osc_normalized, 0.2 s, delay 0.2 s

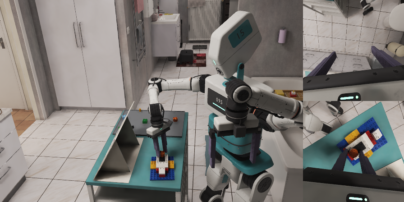R 408 -146 71, -4 12 -99, 96 29 0, 42. L 420 421 400, 0 0 -100, -94 34 0, 128. Base. Camera 972 1015 1016, -37 -82 -44, -90 43 -6

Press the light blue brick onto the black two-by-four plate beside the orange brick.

[-0.040, -0.098, 0.092, -0.014, -0.002, -0.021, 0.25, 0.000, 0.000, 0.000, 0.000, 0.000, 0.000, -1.00, 0.000, 0.000, 0.000]
